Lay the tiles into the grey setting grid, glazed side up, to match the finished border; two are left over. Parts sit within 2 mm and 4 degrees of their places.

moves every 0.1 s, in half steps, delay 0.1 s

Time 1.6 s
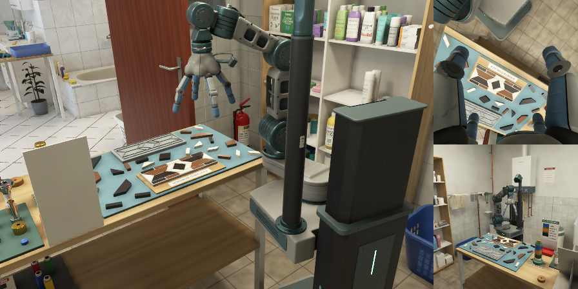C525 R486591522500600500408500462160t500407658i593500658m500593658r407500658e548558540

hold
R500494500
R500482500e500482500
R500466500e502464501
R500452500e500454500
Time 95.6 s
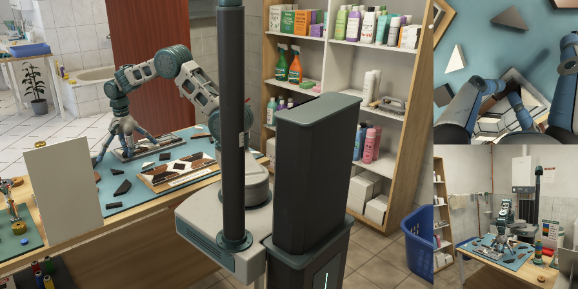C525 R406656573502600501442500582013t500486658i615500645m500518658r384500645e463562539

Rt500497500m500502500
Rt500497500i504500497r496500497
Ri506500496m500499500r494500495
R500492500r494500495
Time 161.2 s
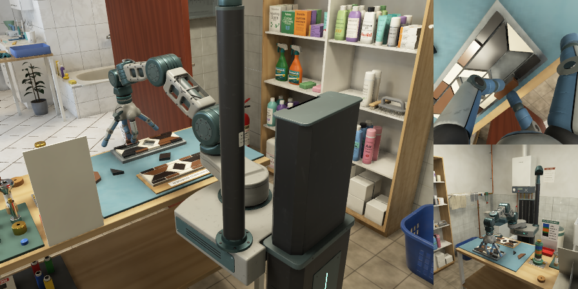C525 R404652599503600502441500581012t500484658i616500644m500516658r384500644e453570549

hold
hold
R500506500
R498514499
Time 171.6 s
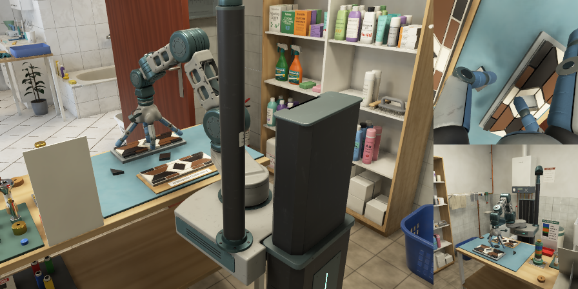C525 R430649579499600500465500594050t500465658i624500638m500534658r376500638e476549538

R557530475500516497500
R537534482500510497500
R521526491498506499500
R510512497
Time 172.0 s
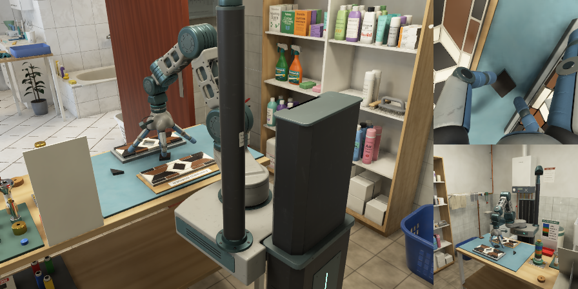C525 R441655574501600500476500597050t500465658i624500638m500534658r376500638e483546535

hold
hold
R498508499
R501518498t500502499m500498499
R501520498t500502500m500499500
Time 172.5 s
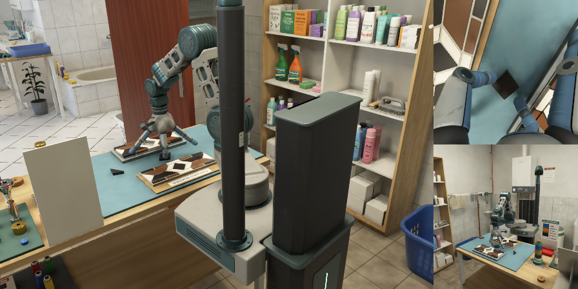C525 R442656574500600500476500597050t500465658i624500638m500534658r376500638e483546536

R500514500t500505500m500495500
R500508500502500501500m500495500
Rt500505500m500495500
Rt500505500m500495500
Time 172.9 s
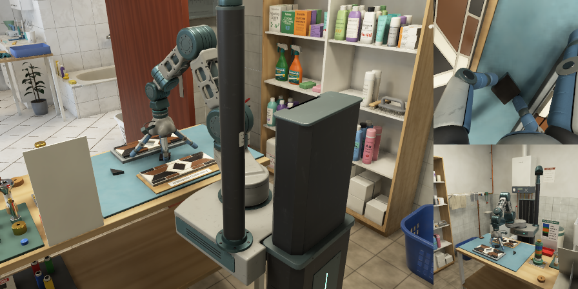C525 R442659574500600500476500597042t500469657i624500638m500531658r376500638e482547537

Rt500502499m500497499
Rt500502498i497500502m500494497r503500502
Ri495500504r505500504
R500496500t500505499i494500505m500493498r506500505
R500492500i494500505r506500505
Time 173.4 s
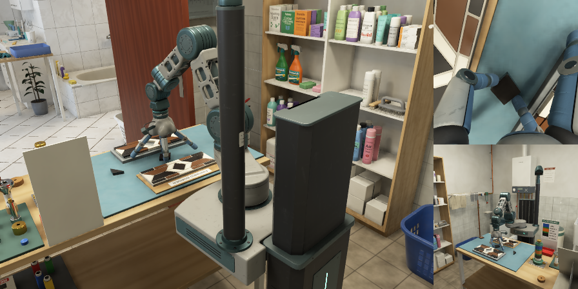C525 R442660574500600500476500597040t500470657i621500640m500529657r379500640e482547537

R499482502i494500505r506500505
R499474502i493500505r507500505
R497466505500492500500
R490464510500484500500
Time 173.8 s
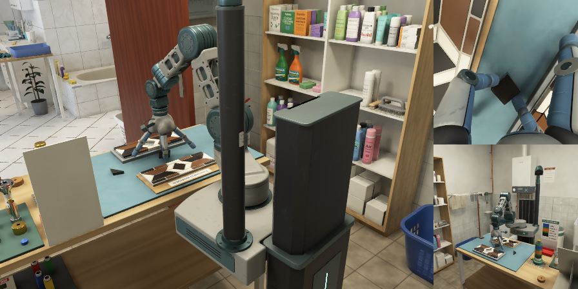C525 R442656574500600500476500597039t500471658i614500646m500529658r386500646e483546536

R483466520498470499500
R476472530498456499500
R471484538500444500500
R464494543500434500500
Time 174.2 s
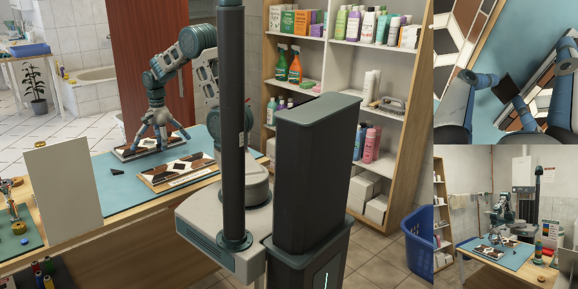C525 R438649578500600500456500590039t500471658i611500648m500529658r389500648e483546536

R462500547500430500500
R461502548500430500500
R462500547502430501500
R463500545502432501500
